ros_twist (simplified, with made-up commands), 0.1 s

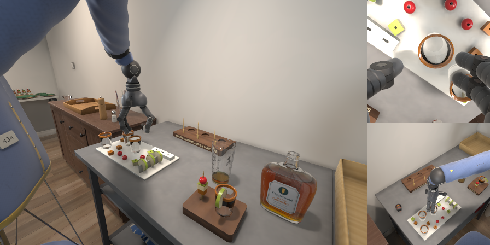R 564 61 123, 1 1 -100, -92 39 -1, 68, tips 0 -46 177, 15 45 178, -15 45 178. Base. Camera 529 -701 401, 31 90 -32, 95 -32 1

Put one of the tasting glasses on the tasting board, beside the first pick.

twist: {linear: {x: -0.011, y: 0.001, z: -0.003}, angular: {x: 0.04, y: -0.04, z: -0.08}}
gripper: {position: 0.068}
thumb: {thumb_x: 0.000, thumb_y: 0.000, thumb_z: 0.000}
index: {index_x: 0.000, index_y: 0.000, index_z: 0.000}
middle: {middle_x: 0.000, middle_y: 0.000, middle_z: 0.000}
cmd_vel: {linear: {x: 0.000, y: 0.000}, angular: {z: 0.00}}
